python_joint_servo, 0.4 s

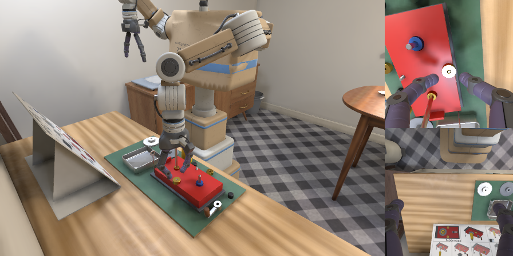R joints 143 21 -104 120 -69 45 101, 288 -153 338, 0 0 -100, 0 100 0, 126, tips 0 -74 146, 0 74 147. L joints 101 30 -123 72 -66 16 -54, 469 337 90, -1 0 -100, 99 -11 -1, 29, tips 0 23 146, 0 -22 146. Torso joints 503. Base. Camera 801 765 522, -60 -65 -47, -73 68 0
right.servo_j([2.502, 0.365, -1.809, 2.087, -1.207, 0.783, 1.767])
right.gripper.move(0.126)
right.move_thumb(0.000, -0.074, 0.146)
right.move_index(0.000, 0.074, 0.147)
left.servo_j([1.759, 0.529, -2.140, 1.252, -1.154, 0.286, -0.941])
left.gripper.move(0.029)
left.move_thumb(0.000, 0.023, 0.146)
left.move_index(0.000, -0.022, 0.146)
torso.move(0.503)
base.move(0.000, 0.000, 0.000)

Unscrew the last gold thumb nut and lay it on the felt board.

left.servo_j([1.693, 0.483, -2.168, 1.117, -1.106, 0.314, -1.001])
